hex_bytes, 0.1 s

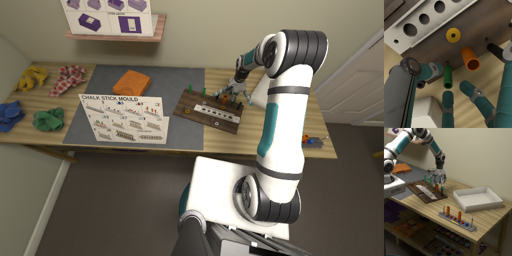R 253 781 594, 0 100 0, 30 0 95, 36, tips 0 -26 147, 113 -37 129, 16 21 147, -16 21 147, -113 -37 129. Base. Head 12 64. Camera 895, 0 90 44, 100 0 0

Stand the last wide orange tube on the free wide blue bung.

89282C8297FF803810C49800800800800800800800800800800800800800800800800800800800800
